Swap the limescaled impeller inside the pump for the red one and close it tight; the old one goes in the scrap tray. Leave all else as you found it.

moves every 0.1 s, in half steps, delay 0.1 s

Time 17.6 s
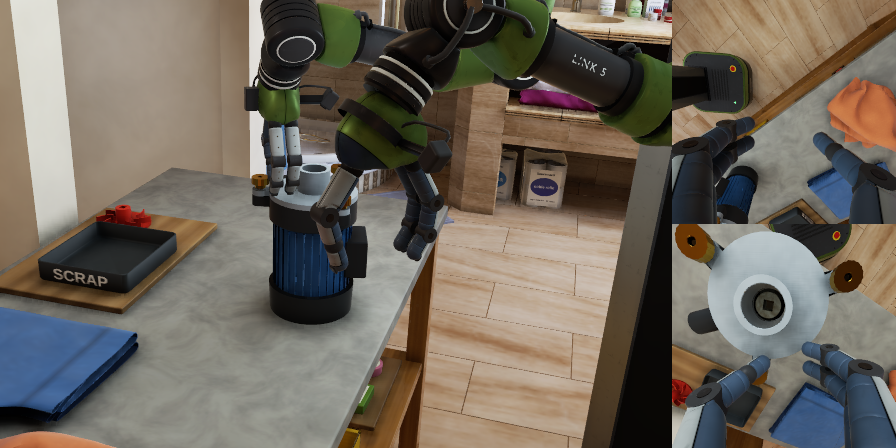C522 R486593512500600500530500405033t500477644i512527647m488527647e569548533 L516578420500600500414500449063t500541645i512460647m488460647e614545442

R471500520t500490502
R466502510t500491502
R476502502
hold
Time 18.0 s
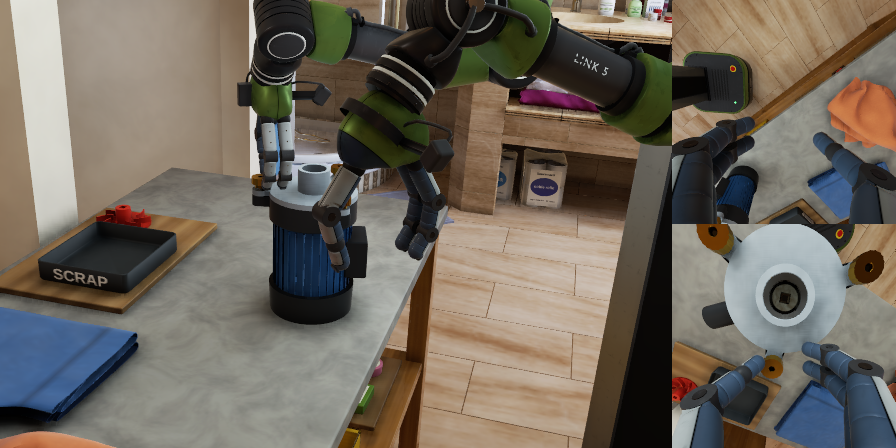C522 R482593516500600500530500405043t500467646i512527647m488527647e566548532 L516578420500600500414500449063t500541645i512460647m488460647e614545442

R500498500t500503499
Rt500504499
Rt500504499
Rt500503500
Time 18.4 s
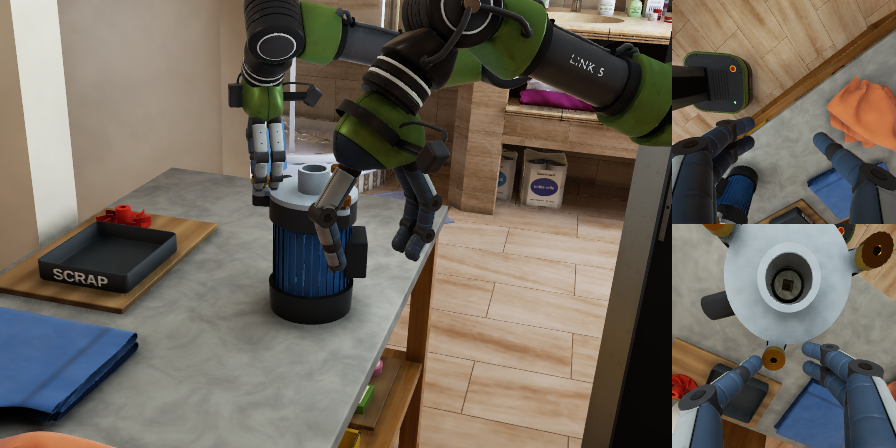C522 R481593515500600500530500405042t500469646i512527647m488527647e565548532 L516578420500600500414500449063t500541645i512460647m488460647e614546442

Rt500503500
Rt500503500
R501500499
R503500497
